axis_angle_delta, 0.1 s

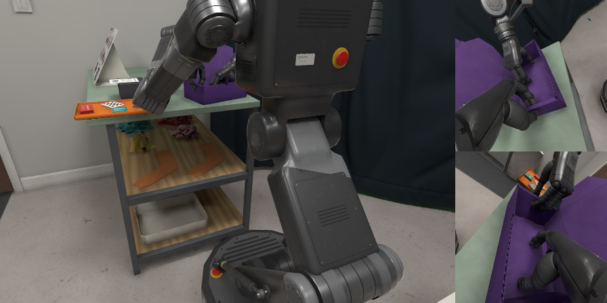R 543 -17 837, 1 1 -100, 13 99 1, 77, tips 15 1 124, 24 92 125, 6 94 125, -10 40 66, -21 39 59. L 493 131 885, -1 5 -100, -46 89 5, 12, tips 15 -34 123, 22 -59 123, 6 -63 124, -10 -43 56, -22 -42 51. Base. Camera -611 444 1148, 83 -35 -44, -38 -93 2

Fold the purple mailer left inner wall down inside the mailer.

right position: -0.2 -0.2 -1.3; rotation: -0.63 0.75 0.19 0.7; gripper: 6.2; thumb: -0.1 0.4 0.0; index: 0.0 0.0 0.0; middle: 0.0 0.1 0.1; ring: 0.0 0.0 0.0; little: 0.0 0.0 0.0
left position: -0.1 0.2 -0.7; rotation: -0.96 -0.28 0.10 4.8; gripper: 0.0; thumb: 0.3 -2.7 -1.2; index: -0.1 0.7 -0.3; middle: -0.1 1.4 -0.5; ring: 0.0 0.0 0.0; little: 0.0 0.0 0.1
base: 0.0 0.0 0.0
